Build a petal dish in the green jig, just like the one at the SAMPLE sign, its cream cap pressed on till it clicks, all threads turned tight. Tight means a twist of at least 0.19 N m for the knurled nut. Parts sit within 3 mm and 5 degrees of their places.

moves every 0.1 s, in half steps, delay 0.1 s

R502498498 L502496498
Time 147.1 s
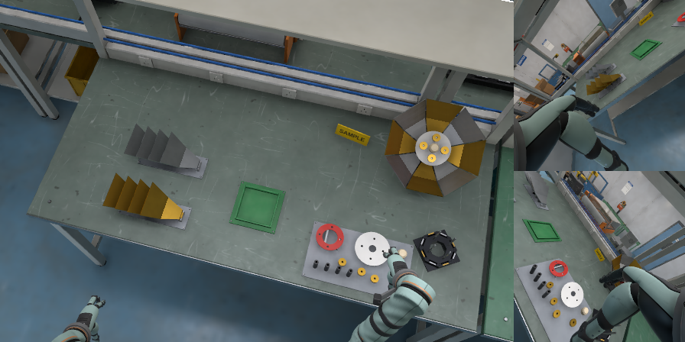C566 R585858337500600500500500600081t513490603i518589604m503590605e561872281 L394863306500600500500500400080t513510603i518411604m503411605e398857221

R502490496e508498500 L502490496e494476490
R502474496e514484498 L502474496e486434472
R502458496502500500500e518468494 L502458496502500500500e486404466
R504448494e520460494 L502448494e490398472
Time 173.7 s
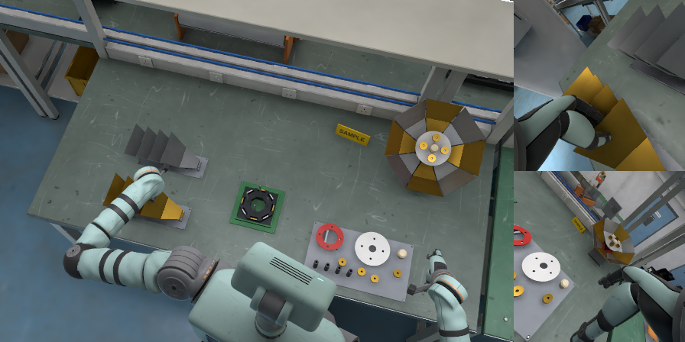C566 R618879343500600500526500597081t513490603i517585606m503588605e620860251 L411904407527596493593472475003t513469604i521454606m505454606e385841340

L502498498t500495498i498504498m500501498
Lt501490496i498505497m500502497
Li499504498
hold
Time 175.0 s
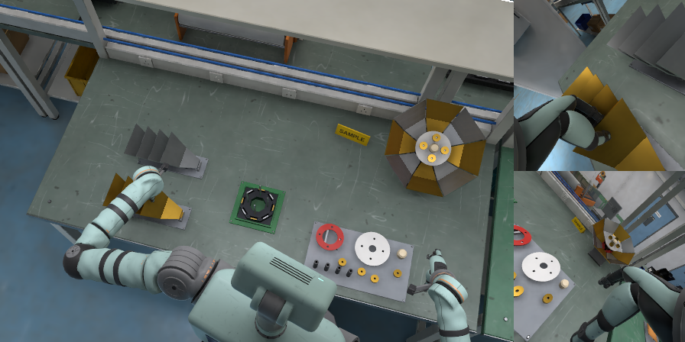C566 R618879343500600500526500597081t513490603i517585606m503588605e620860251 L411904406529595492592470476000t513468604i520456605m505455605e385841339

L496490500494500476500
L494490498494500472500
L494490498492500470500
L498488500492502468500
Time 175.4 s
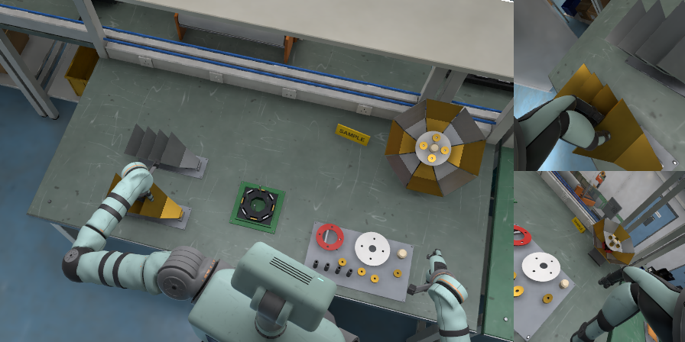C566 R618879343500600500526500597081t513490603i517585606m503588605e620860251 L410902406545589488586453477000t513468604i520456605m505455605e385841337

L506482502494504470500
L520470500494510478500e500498508
L538458499496518486500
L558444499498526492500
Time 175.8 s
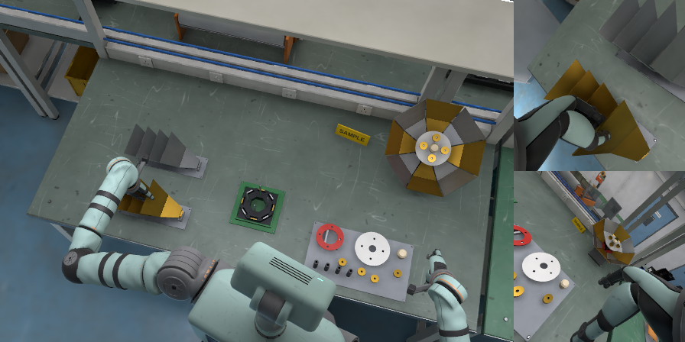C566 R617879343500600500526500597081t513490603i517585606m503588605e620860251 L413898406562576481573435478000t513468604i520456605m505456604e385841337

L574432497498534498500
L580428497498538500500
L582432499500540500500e505458554
L582440499500544498500e511468556
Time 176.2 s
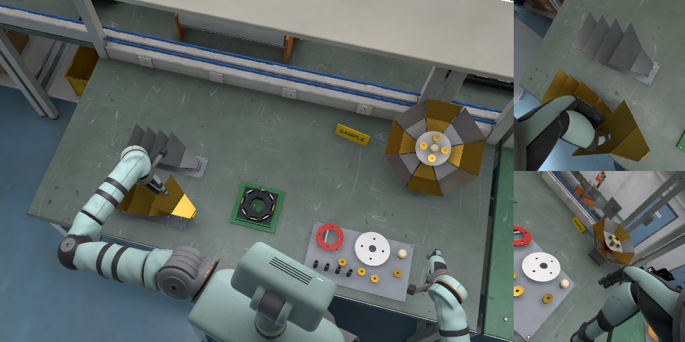C566 R618879343500600500526500597081t513490603i517585606m503588605e620860251 L428884406557574465564433462000t513468604i520456605m505456604e384832345

L584450499500548498500e517466564
L588462497500554500500e527466576
L588472497500560500500e535474580
L588482499500564500500e543492579
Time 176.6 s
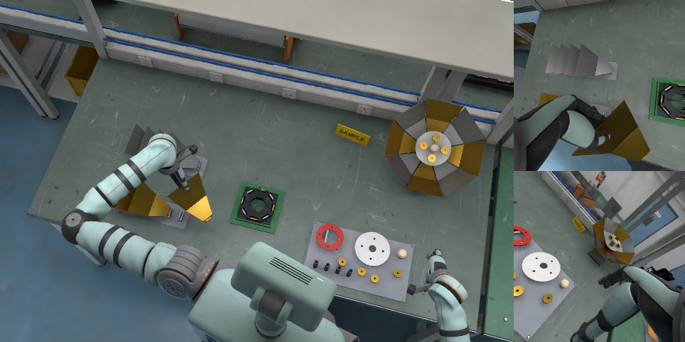C566 R618879343500600500526500597081t513490603i517585606m503588605e620860251 L446874405540574447545433441000t513468604i520456605m505456604e388824360

L590490497502566498500e551514577
L592494495502568498500e563540577
L592496495502570498500
L594496495502570498500
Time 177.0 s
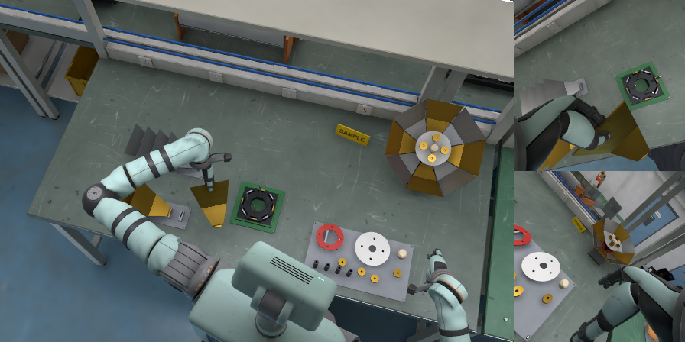C566 R618879343500600500526500597081t513490603i517585606m503588605e620860251 L465872404509574434511433426000t513468604i520456605m505456604e399827377

L594496493502570498500e587544565
L592496491502570498500e595542557
L590498489502570498500e601534551
L590496489500570498500e601530543
